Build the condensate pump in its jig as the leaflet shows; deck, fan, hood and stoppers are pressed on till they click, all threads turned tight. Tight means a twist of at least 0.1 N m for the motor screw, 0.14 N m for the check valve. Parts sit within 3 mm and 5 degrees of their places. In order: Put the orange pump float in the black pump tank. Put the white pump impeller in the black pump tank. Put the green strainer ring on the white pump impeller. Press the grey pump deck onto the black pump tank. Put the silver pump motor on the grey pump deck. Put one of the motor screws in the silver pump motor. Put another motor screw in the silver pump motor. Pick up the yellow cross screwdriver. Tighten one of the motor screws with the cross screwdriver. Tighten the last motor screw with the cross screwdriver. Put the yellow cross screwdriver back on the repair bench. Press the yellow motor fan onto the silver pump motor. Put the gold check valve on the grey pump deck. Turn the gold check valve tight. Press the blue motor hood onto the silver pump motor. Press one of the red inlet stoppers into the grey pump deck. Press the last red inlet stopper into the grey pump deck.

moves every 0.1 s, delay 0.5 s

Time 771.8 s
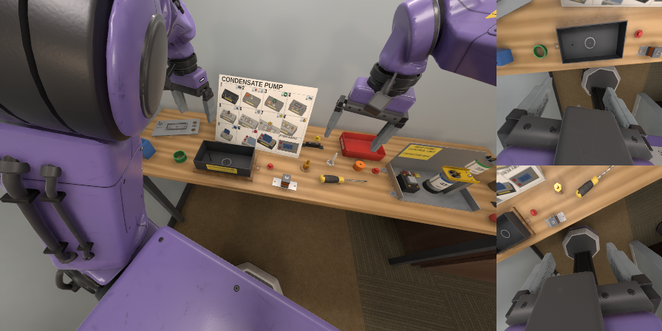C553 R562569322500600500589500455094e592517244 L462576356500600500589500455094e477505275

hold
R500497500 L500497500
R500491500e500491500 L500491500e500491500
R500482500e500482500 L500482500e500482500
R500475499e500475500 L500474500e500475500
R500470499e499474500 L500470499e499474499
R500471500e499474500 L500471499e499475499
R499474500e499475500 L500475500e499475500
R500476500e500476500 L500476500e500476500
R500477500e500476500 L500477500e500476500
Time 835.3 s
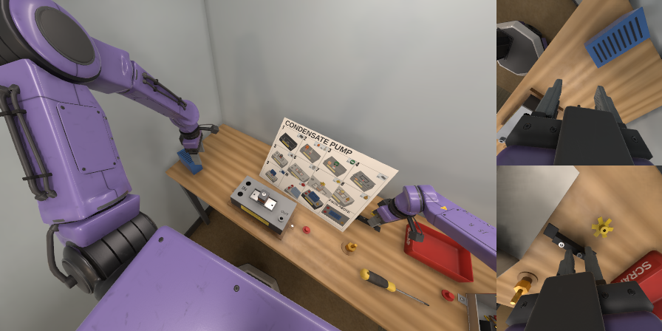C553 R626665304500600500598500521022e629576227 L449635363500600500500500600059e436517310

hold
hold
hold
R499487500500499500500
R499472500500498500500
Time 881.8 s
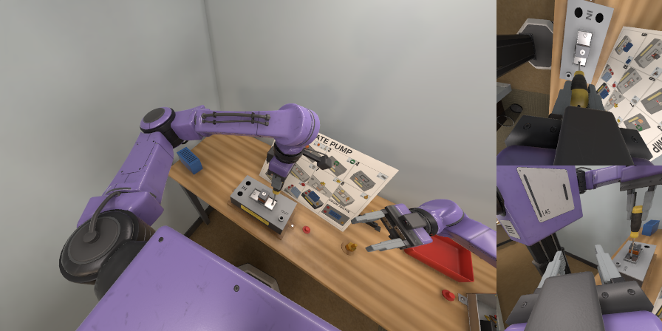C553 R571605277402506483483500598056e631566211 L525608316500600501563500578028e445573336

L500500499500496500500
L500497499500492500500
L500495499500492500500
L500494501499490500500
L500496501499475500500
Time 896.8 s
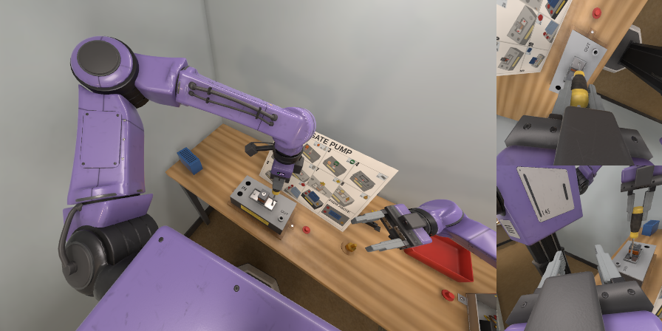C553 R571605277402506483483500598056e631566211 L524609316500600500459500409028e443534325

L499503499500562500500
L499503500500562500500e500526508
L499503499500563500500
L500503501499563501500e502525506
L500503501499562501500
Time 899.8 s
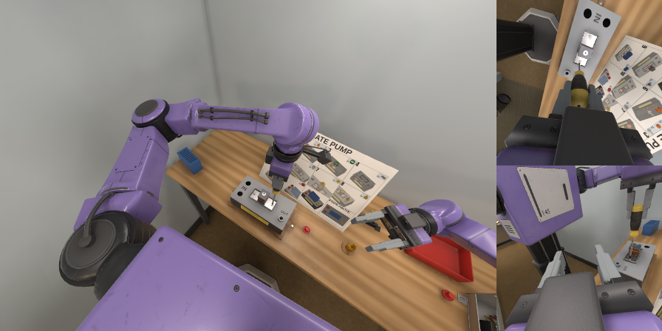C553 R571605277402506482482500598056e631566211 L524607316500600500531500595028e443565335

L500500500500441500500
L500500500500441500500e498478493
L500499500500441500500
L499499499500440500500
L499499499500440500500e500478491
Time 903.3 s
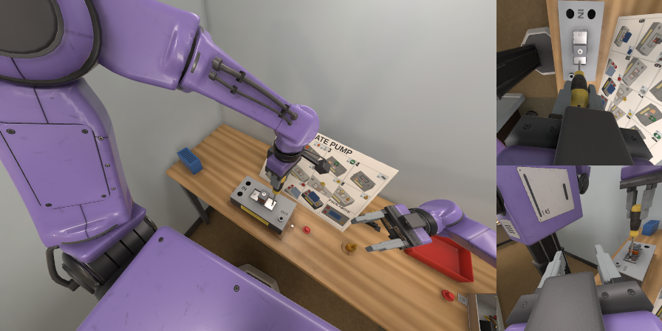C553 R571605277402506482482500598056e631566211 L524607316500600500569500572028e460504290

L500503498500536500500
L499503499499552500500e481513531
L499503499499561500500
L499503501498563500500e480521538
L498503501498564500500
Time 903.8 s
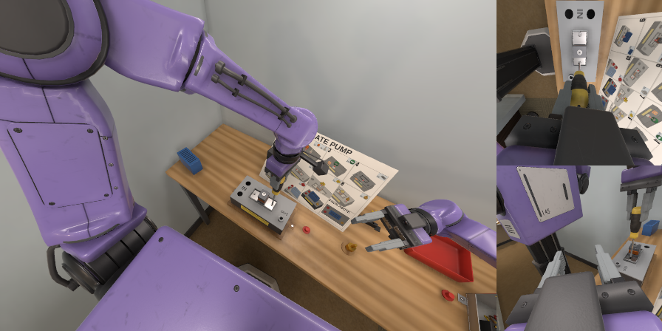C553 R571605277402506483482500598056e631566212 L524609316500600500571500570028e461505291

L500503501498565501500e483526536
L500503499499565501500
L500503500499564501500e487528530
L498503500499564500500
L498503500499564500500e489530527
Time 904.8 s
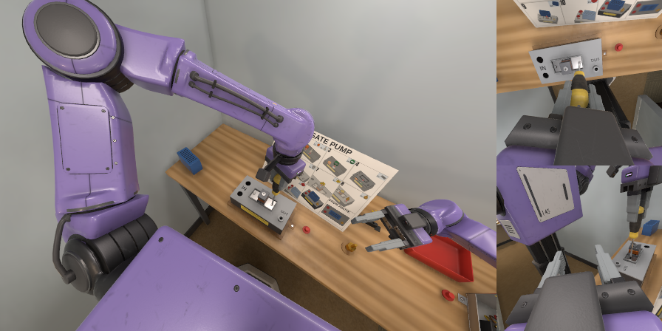C553 R571605277402506483483500598056e631566211 L524609316500600501550501413028e446521316

L498503499500565500500
L500503501499565501500e498527513
L500503501499564501500
L500504499500564501500e499528512
L499504499500564500500e499526510
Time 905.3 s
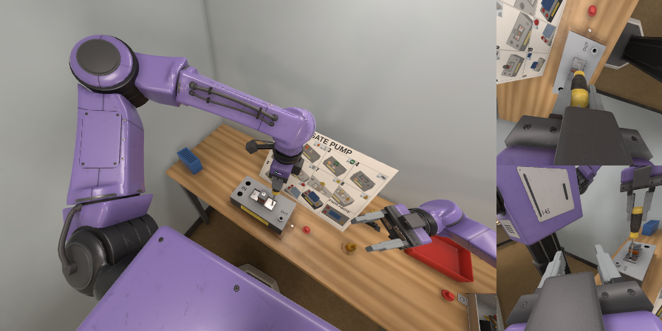C553 R571605277402506483483500598056e631566211 L524609316500600500450500413028e443533325

L499504499500565500500e499526509
L499504501499565500500e498527508
L499504501499564500500e499527507
L499504501499564500500e500527506
L499504501499564500500e501526505
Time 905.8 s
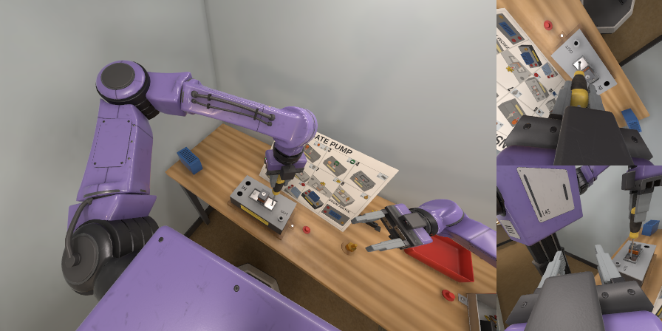C553 R571605277402506483483500598056e631566211 L524609316500600500400500499028e442544330

L499504501499565500500e502525504
L499504501499564500500e502528504
L499504499500564500500e503528503
L499504499500564500500e504527502
L501504499500561501500e504525502
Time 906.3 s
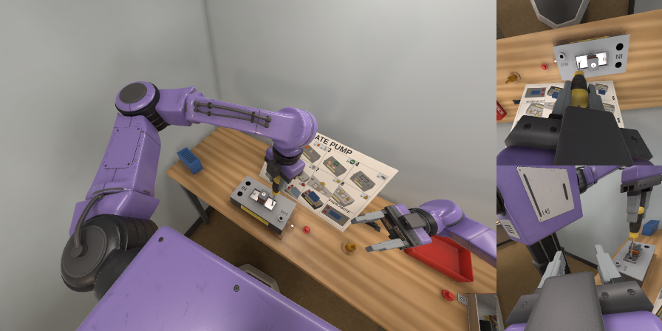C553 R571605277402506483483500598056e631566211 L524609316500600501449499586028e442555334

L501504500499542501500
hold
hold
hold
L500500500499497500500
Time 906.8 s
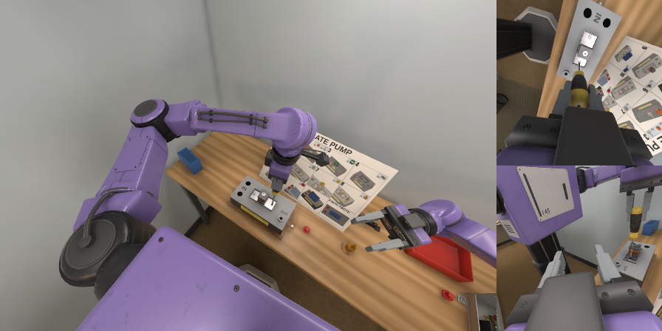C553 R571605277402506483482500598056e631566212 L524609316501600501549499587028e443567335

L500497499499493500500
L500495499499492500500
L500494500499490500500
L499496501499475500500
L500498500500456500500e496484499
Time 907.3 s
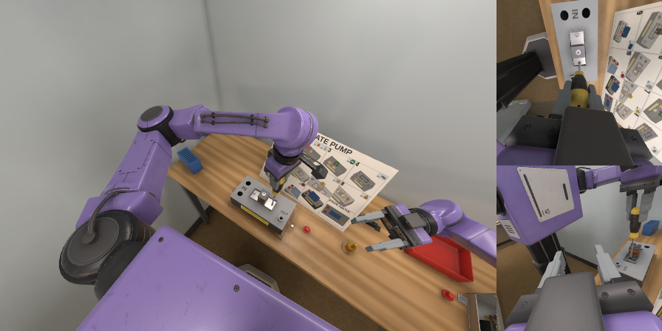C553 R571605277402506483482500598056e631566212 L524609316500600501577499564028e444570336

L500500500500444500500
L500500500500441500500
L500499500500441500500e496479497
L500499500500440500500
L499499500500440500500
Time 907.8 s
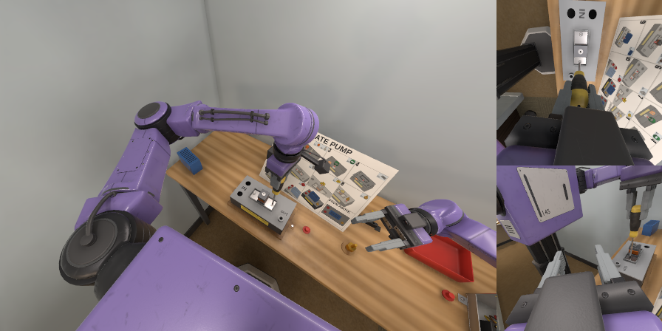C553 R571605277402506482482500598056e631566211 L524607316500600500564500577028e444567336

L499500501500444500500e497479495
L500500500500462500500
hold
hold
L500499500
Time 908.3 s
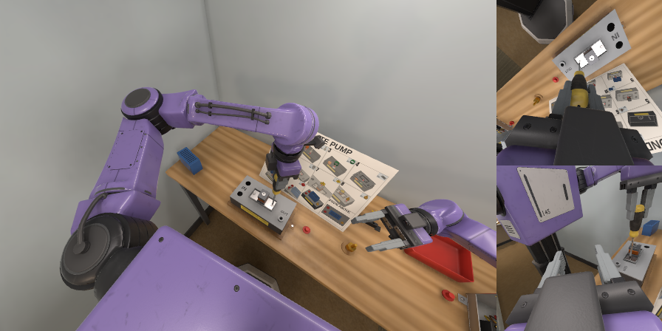C553 R571605277402505482482500598056e631566211 L524608316500600499475500597028e442557334

hold
hold
hold
L499502500
L499504501
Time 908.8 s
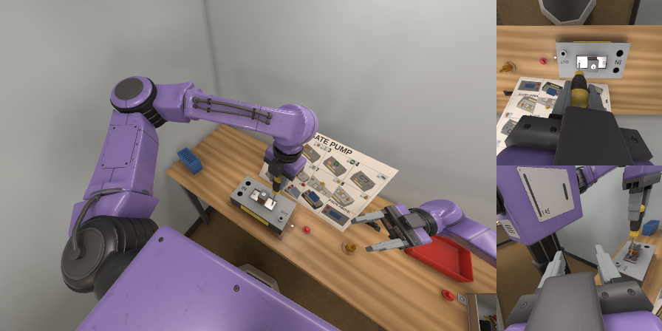C553 R571605277402506482482500598056e631566211 L524608316500600500429500570028e442551333

L499506501
L500506500500501500500
L500505498501507500500
L500504497501517500500
L500504498500533500500e501517504
L499504500499544500500
L500504501498535500500
hold
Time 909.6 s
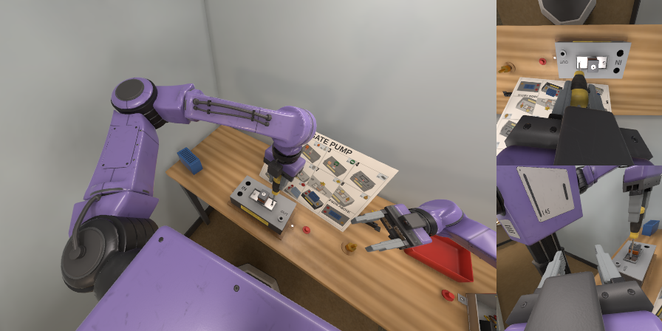C553 R571605277402506483482500598056e631566211 L524609316500600500429500571028e442552333

L500504500499505500500
hold
hold
L500504500499514500500
L500504500499529500500
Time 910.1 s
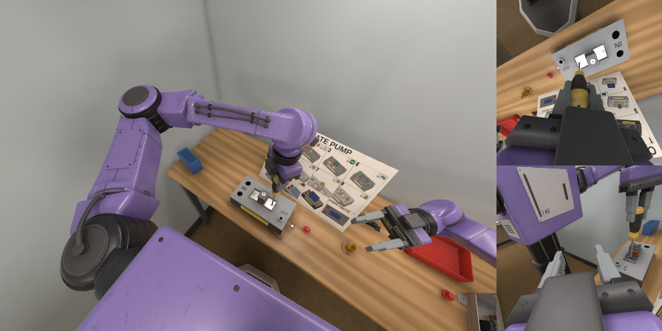C553 R571605277402506483482500598056e631566211 L524609316500600501469499595028e442557334

L500504500499538500500e500518503
L500504500499537500500e501520503
L500504500499526500500
hold
hold
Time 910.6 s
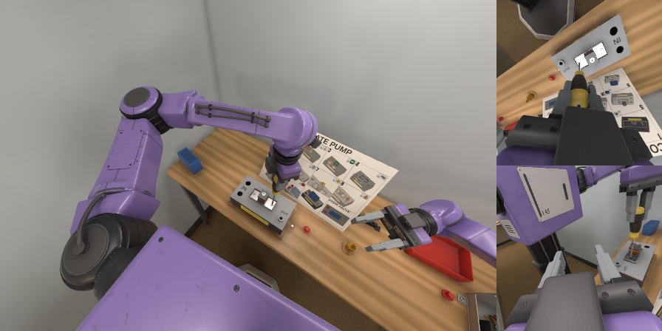C553 R571605277402506483482500598056e631566212 L524609316500600501478499598028e442558334

hold
L500504500499512500500
L500504500499524500500
L500504500499532500500
L500504498500531500500
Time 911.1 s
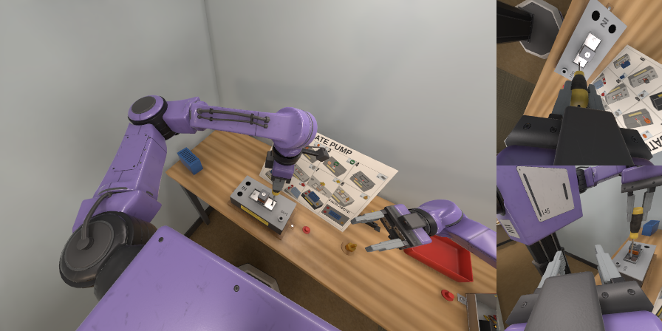C553 R571605277402506483482500598056e631566212 L524609316500600501524499597028e443563335

L500504498500522500500
hold
hold
hold
L500504501498495500500e500505500
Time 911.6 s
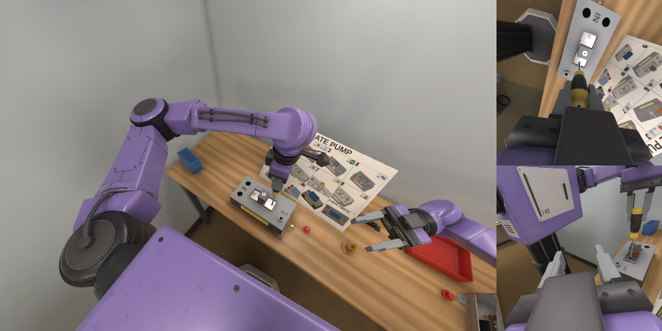C553 R571605277402506483482500598056e631566212 L524609316500600500546499589028e443565335

L500502501498488500500
L500493499499485500500
L499483500499484500500
L499477500499471500500
L500478500500455501500e500469495
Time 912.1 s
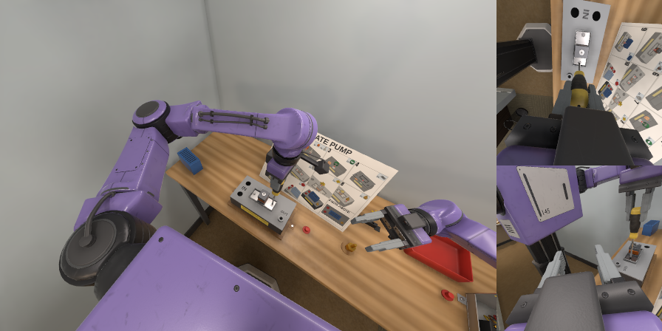C553 R571605277402506483482500598056e631566212 L524609316500600501561499579028e443567336

L499481500500443501500e498467493
L498481501500438501500e497466491
L498481503500436501500e494464489
L496482503500436501500e494466488
L495483504500436501500e492467486
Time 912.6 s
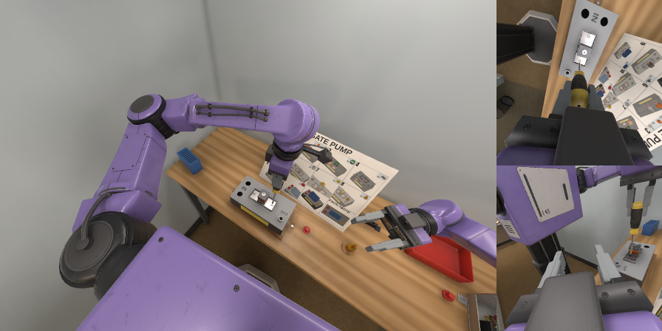C553 R571605277402505482482500598056e631566211 L524604316500600500538500592028e442561335

L493483505500436501500e490470485
L492484507500436501500e489472484
L490486507501436501500e487474483
L488490508501436501500e486476483
L486493510500435501500e486478483
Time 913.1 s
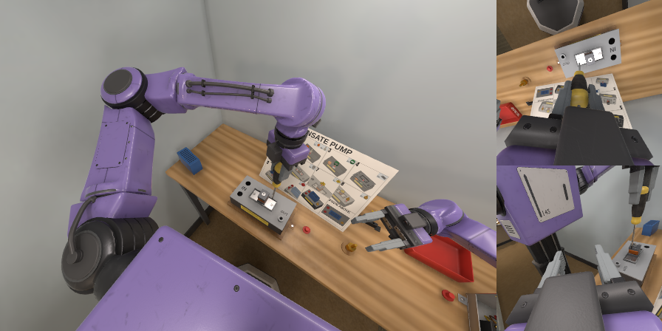C553 R571605277402505482482500598056e631566211 L523596316499600499444500583028e441545330

L486497511500435501500e486480483
L486499512500436501500e488481482
L486502510501436501500e489483482
L486505509501436501500e491483482
L487509509500436501500e494484483
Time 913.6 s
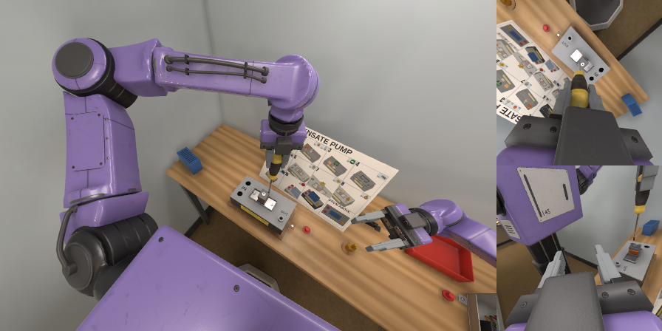C553 R571605277402505482482500598056e631566211 L519589319499600499400499492028e435532323

L489511508500436501500e498483483
L491513507500436501500e503482482
L493515506500436501500e507481481
L495516504500436501500e512480480
L496517503500436501500e516480480
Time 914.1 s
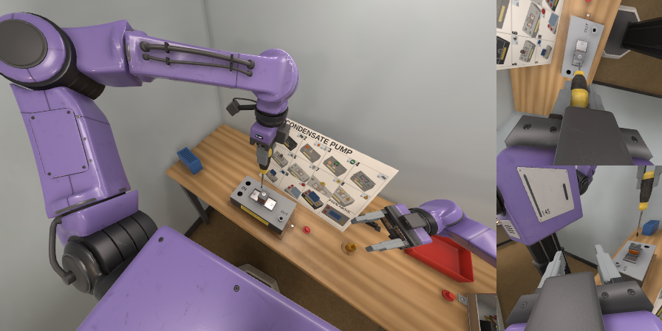C553 R571605277402505482482500598056e631566211 L512589324500600498458498409028e430523315

L497516500501439501500e520481479
L498516500501445501500e521484481
L499517501500460501500
L499517500500475500500
L500512500500488500500
